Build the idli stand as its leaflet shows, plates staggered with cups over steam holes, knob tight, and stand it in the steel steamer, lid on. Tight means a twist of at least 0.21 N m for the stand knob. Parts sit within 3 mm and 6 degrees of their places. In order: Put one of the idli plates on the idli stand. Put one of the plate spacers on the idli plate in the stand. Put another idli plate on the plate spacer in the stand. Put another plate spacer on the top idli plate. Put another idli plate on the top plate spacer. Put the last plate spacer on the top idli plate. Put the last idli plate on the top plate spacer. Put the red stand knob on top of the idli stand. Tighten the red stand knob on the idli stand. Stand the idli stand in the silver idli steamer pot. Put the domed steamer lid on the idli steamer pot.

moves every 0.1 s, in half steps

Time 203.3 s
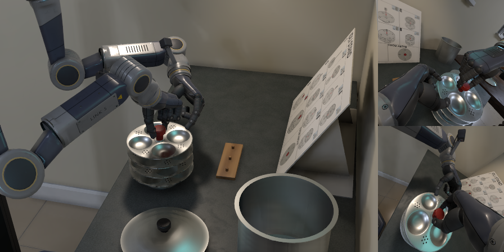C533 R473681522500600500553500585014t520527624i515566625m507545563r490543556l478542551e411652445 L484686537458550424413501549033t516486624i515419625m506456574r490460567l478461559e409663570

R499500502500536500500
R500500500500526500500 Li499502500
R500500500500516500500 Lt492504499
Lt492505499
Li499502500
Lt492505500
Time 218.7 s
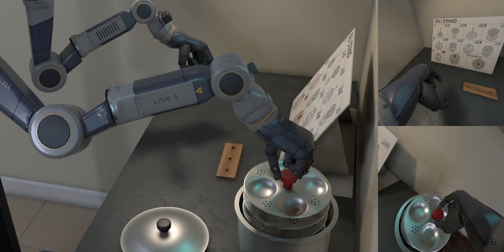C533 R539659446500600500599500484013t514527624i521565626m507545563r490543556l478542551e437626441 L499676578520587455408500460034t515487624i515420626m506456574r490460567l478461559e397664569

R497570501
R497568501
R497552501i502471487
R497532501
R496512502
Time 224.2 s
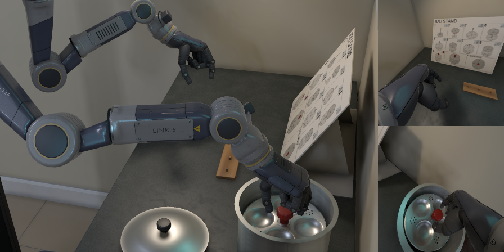C533 R538677446500600500599500484029t515516625i515577625m506543573r490541564l478540557e434632444 L499676578520587454408500460034t515487624i515420626m506456574r490460567l478461559e397664570

R496438500l500500502
R486428500503502499500t500498500i501502500r500500501
R454448506509506496500l500500501e473520476
R420480511517510496500i500501500
R400502512520512494500r500499501
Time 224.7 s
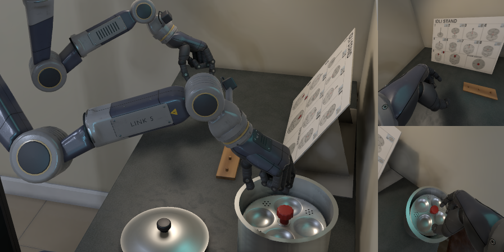C533 R527665448504600508598498479033t515514625i515580625m506544574r490541565l478540559e427637439 L499676578520587454408500460034t515487624i515420626m506456574r490460567l478461559e397664570

R393510515521512492500
R392510517523512493500l501499501
R392508517522512495500
R392512517522512495500
R393520515525514494500
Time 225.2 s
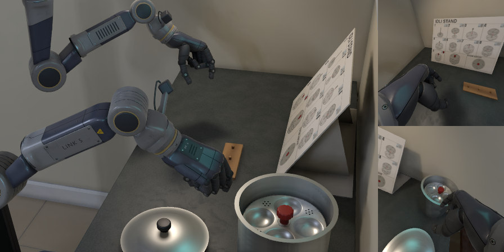C533 R498668453513595527594496466033t515514625i515580625m506544574r490540566l479539560e401656445 L499676578520587454408500460034t515487624i515420626m506456574r490460567l478461559e397664570

R399538514526514493500
R406556514524514492500
R419572512523514493500
R431582511523512493500
R444590514520510494500
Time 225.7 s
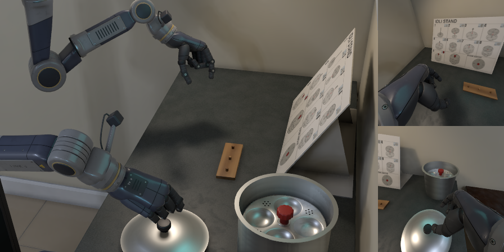C533 R477685457525586545589498454033t515514625i515580625m506544574r490540566l479539560e373664470 L499676578520587454408500460034t515487624i515420626m506456574r490460567l478461559e397664570

R456592517518510495500
R477574521511508498500
R497548519
R503524514
hold
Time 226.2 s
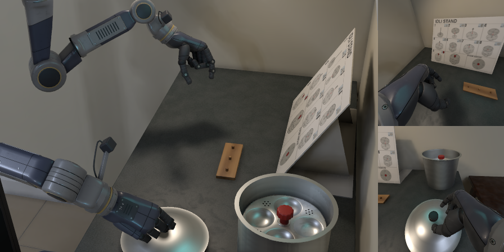C533 R474699461528582550587500450033t515513625i515580625m506544574r490540566l479539560e365662480 L499676578520587454408500460034t515487624i515420626m506456574r490460567l478461559e397664570

hold
hold
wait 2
R501500498
hold
hold
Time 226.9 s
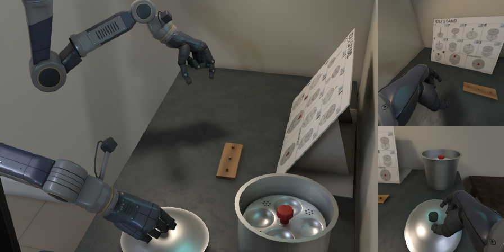C533 R474699461528582549587500450033t515513625i515580625m506544574r490540566l479539560e365662480 L499676578520587454408500460034t515487624i515420626m506456574r490460567l478461559e397664570

hold
R503512507t500503500i500497500
R506524516501500498500t500508499i501492499m500500498r500501498l500501498
R509530520t500503500i500497500m500499500r500500499l500501500
R508528517t500510499i501490499m500500498r500501498l500500499
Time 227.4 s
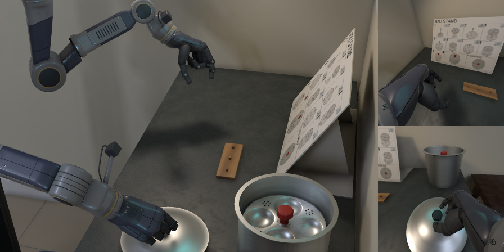C533 R476705464529582550587500450026t515518624i515575625m506543574r490540565l479540559e365662479 L499676578520587454408500460034t515487624i515420626m506456574r490460567l478461559e397664570

R504516509500500500500t500498500i500502500m500500501r500500501l500500501
hold
Rl500500501
Rt500504500i500497500
Rt500505500
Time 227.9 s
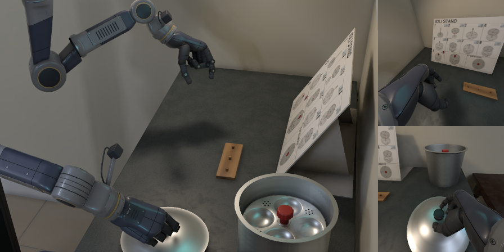C533 R476706465529582550587500450024t515520624i516574625m506544574r490540566l479539560e365662479 L499676578520587454408500460034t515487624i515420626m506456574r490460567l478461559e397664570

Rt500505500
Rt500504500i500497500
Ri499497500
Rt499503500i499497500
Rt500503500i500497500
Rt500504500i500496500
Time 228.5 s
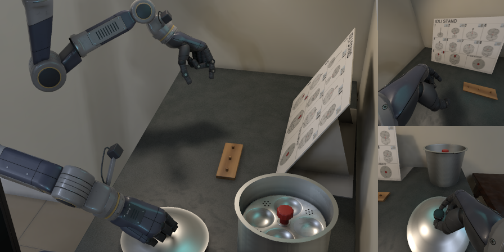C533 R476706465529582550587500450016t515526624i515569625m506544574r490540566l478539560e365662479 L499676578520587454408500460034t515487624i515420626m506456574r490460567l478461559e397664570

Rt500499500i500499500
Rt501507498i501493498m500500499r500500499l500500499
Rt501516496i502485496m500500497r500500497l501500497
Rt502523493i503479493
R498490499i503480494m500500497r500500497
R498476499i503480493m500500497r500500497l501500498
R500456500m500500497l501500498
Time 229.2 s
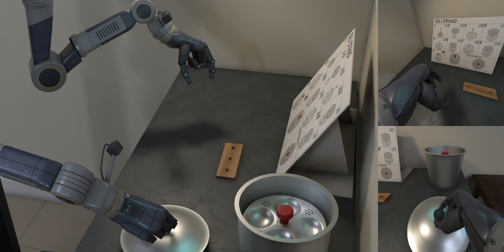C533 R476703465529582550587500450013t515527624i516567625m506544569r490540562l479539556e365662479 L499676578520587454408500460034t515487624i515420626m506456574r490460567l478461559e397664570

R500436500m500500497r500500497l500500498
R501416498m500500497r500500497l500500498
R504404498
R507398497m500500497r500501497l500501498
R508398495
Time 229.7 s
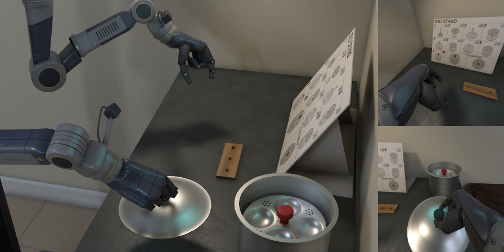C533 R478679465529582550587500450013t515527624i516567625m506544565r491540558l479540553e368663475 L499676578520587454408500460034t515487624i515420626m506456574r490460567l478461559e397664570

R517402492
R534408488i503480494m500501498r499501499l500501499
R554420482e582494405
R572440477e587482401
R583462470t503521493r500501499l500501499
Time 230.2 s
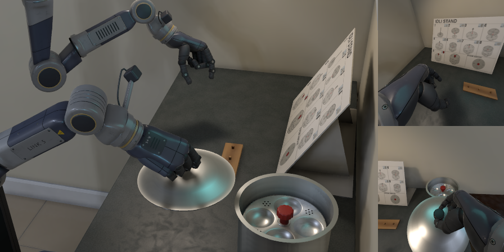C533 R492659460528582550587500450014t515528624i516567625m506545563r490541557l478541552e387662454 L499676578520587454408500460034t515487624i515420626m506456574r490460567l478461559e397664570

R589478471
R593488469501500498500
R595494470
R595496470
R595498470
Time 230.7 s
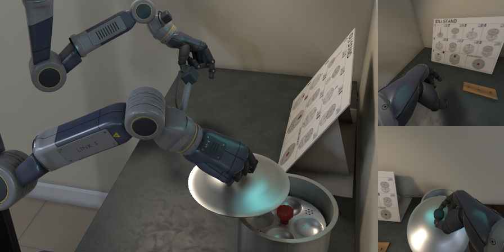C533 R515657453528582551587501451013t515528624i516568625m506545563r490542556l478542551e408651440 L499676578520587455408500460034t515487624i515420626m506456574r490460567l478461559e397664570

R596500468
R596500468
R577506476t504520494i502479493r500501500e557450489
R545518486
R517520492
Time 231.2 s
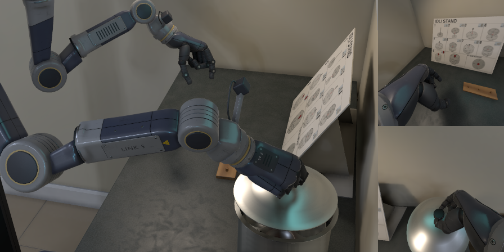C533 R538660445528582551587501451013t516528624i515568625m506545563r490543556l478542551e424639436 L500676578520587455408500460034t515487624i515420626m506456574r490460567l478461559e397664569

R502510497
hold
R497500501
hold
R499504502
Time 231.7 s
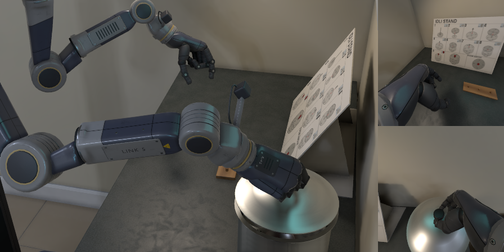C533 R538661445528582550587500451014t516528624i515567625m506545563r490543556l478542551e424639437 L499676578520587455408500460034t515487624i515420626m506456574r490460567l478461559e397664570

R499510502
R497514501
R497512501
R497512501
R497512501
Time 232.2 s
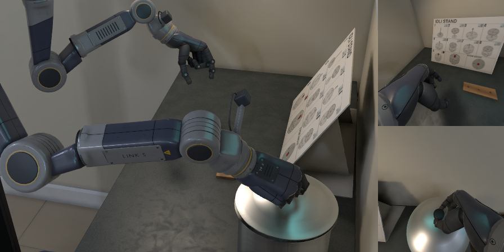C533 R538665445528582550587500451014t516528624i515567625m506545563r490543556l478542551e423640437 L499676578520587455408500460034t515487624i515420626m506456574r490460567l478461559e397664570

R497510501
R497506501
R497502501t502521493
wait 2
R497502501t501511497i502489497
Rt500500501i500499500
Rt500498500i500501500
Rt500498500i500503500
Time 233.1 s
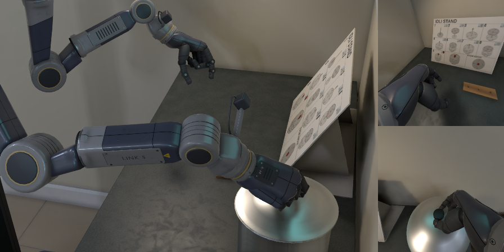C533 R538666445529582550587500451016t516526625i515568625m506545563r490543556l478542551e423640438 L499676578520587454408500460034t515487624i515420626m506456574r490460567l478461559e397664569

Rt500497499i500504500
hold
Rt500497500m500500502r500499501l500499501
Rt499497500m500499506r500499502l500500503
R496490495t499490500i500508500m500498507r500498506l500499504
